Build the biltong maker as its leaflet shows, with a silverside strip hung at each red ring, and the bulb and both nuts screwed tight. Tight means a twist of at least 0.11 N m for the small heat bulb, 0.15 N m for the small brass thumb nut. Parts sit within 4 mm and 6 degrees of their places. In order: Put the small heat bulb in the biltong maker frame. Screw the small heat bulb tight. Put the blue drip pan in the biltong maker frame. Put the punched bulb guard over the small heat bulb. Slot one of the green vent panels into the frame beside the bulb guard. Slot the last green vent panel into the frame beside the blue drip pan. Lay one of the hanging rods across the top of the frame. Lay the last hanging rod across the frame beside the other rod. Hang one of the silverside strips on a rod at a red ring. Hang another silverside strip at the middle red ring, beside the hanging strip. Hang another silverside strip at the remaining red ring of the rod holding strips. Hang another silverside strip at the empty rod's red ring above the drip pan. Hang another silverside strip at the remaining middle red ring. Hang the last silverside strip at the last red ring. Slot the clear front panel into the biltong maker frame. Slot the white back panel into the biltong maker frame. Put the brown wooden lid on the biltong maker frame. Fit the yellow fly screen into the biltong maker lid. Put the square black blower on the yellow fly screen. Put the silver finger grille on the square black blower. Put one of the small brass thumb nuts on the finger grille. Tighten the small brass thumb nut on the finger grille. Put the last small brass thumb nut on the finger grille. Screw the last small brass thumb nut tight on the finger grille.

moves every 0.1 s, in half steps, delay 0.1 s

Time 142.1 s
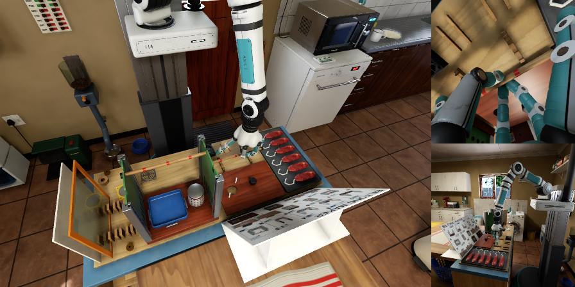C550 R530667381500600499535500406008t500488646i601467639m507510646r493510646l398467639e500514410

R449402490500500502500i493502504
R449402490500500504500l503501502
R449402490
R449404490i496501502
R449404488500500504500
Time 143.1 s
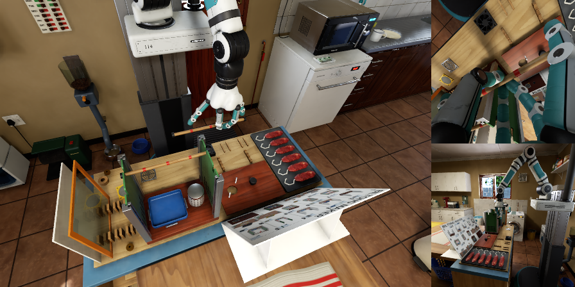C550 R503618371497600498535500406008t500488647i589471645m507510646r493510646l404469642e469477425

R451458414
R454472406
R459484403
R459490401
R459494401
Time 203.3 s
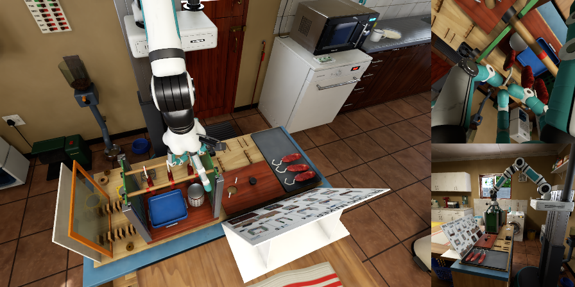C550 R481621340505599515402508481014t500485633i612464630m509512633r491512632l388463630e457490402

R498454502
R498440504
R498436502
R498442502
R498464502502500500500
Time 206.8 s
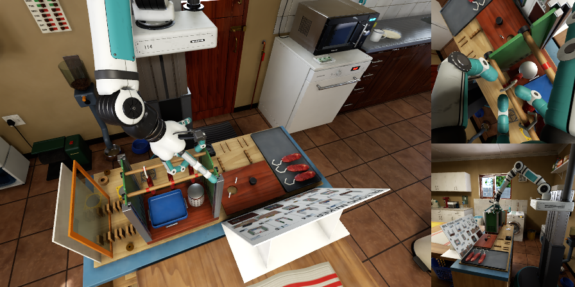C550 R482621340549585519421553470036t500474633i613464629m516521633r484521633l388463630e446493397

R500470502
R500466502
R500452502
R498442502
R498440502
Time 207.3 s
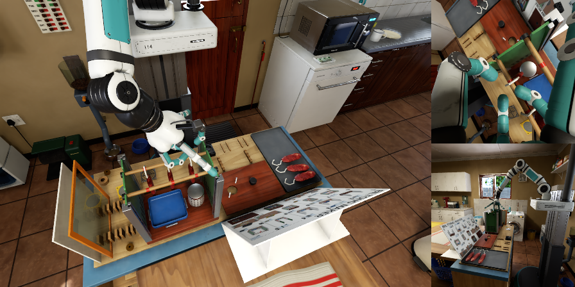C550 R482612340549585519421553469036t500474633i613464629m516521633r484521633l388463630e445489401

R498448504500500500500
R500468502
R500488502
hold
hold
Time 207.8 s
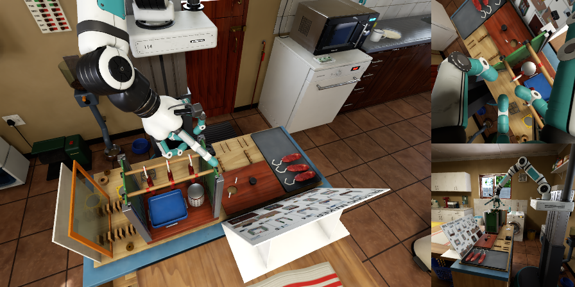C550 R482603340549585519421553470036t500474633i613464629m516521633r484521633l388463630e445484406

R527506511492502513500t500504500m497497500r502497500
R556514522485502528500t500508500m495494500r504494500
R583520533481502540500t500505500r506492500
R594526537479502544500t500505499m497495499r504495499
R596534537480502538500t500504500m497495499r503496499
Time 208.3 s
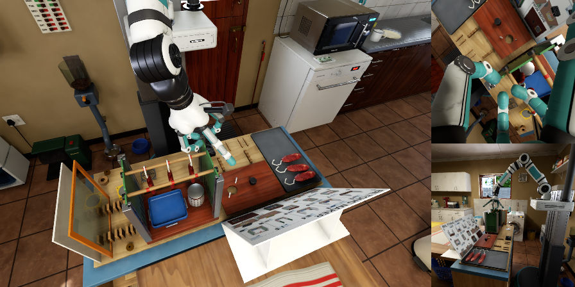C550 R494607344530595510411531467023t500480633i613464629m511516633r489515633l388463630e453481412

R591542536483502530500t500501499i499500500m499498499r501499499
R583552535487502523500t500503498i497501503m498497498r502497498l502501502
R576558537490502517500t500499500i500500499m500501500r500501500l500500499
R572564538493502509500t500502499i500500501m499499499r501499499l501500500
R570566538496500504500t500503499i497501503m498498499r502498499l503501503
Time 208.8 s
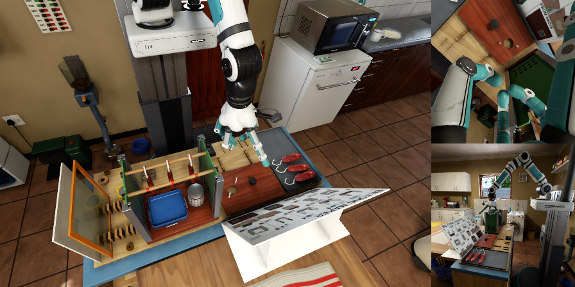C550 R517621353506600497406504466016t500484632i612464630m509513632r491513632l389464631e472485415

R566568536498500502500i494502505l506502505
R566570538500500502500i494502505r501498499
R566570538t500498501i504499496m501501501r499501501l496499497
R566568538498500500500t500498502m501501502r499501502
R566566540498500500500
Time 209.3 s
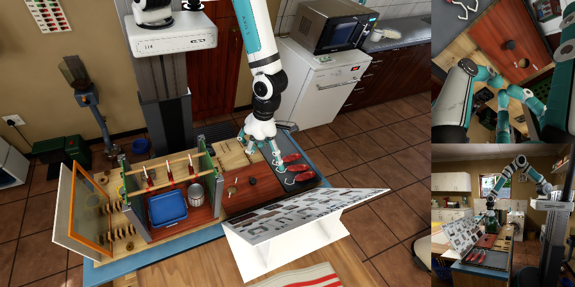C550 R536640363503600496406502466012t500486631i609465633m508511631r492511631l391465633e488497412

R566568540
R568568540498500500500
R568568540
R566566540
R562564537
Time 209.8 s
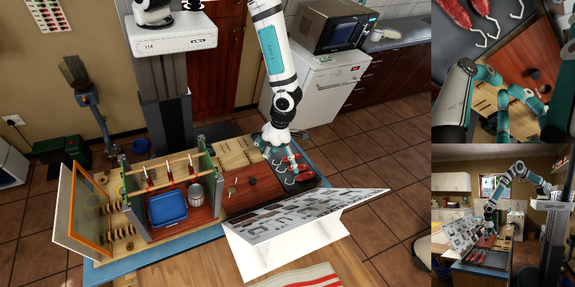C550 R555659373502600494406500466014t500485632i613464629m509512633r491512633l388464630e503513414

R555556532
R545546529
R534534522
R523522515498500500500
R509510507
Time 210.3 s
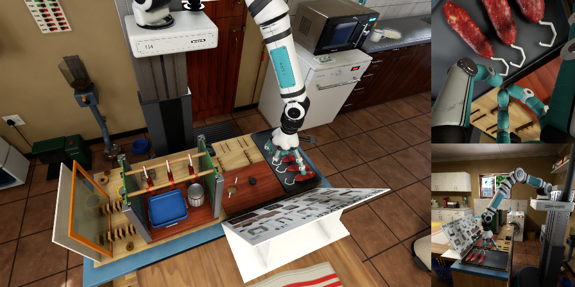C550 R568672380502600494406500466014t500485632i613464629m509512633r491512633l388464630e512529418

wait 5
R498496500
hold
hold
hold
R498524502
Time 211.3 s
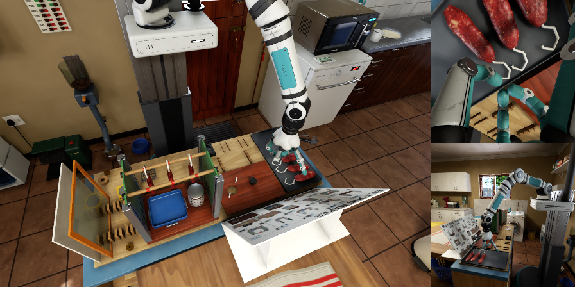C550 R569673381502600494406500466014t500485632i613464629m509512633r491512633l388464630e513531418

R498550504
R496554504
R498536502500498498500
R498520502
R498510502
